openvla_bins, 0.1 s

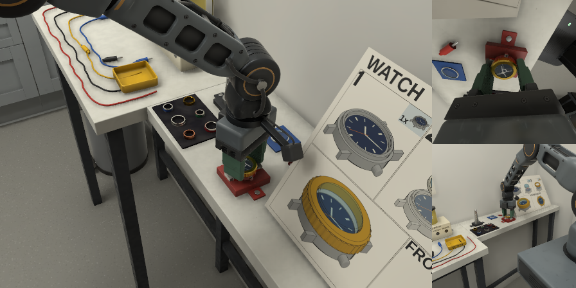R 49 30 771, -1 74 67, -64 51 -57, 47. Camera 578, 1 -75 -67

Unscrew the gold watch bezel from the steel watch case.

128 128 128 128 128 128 167
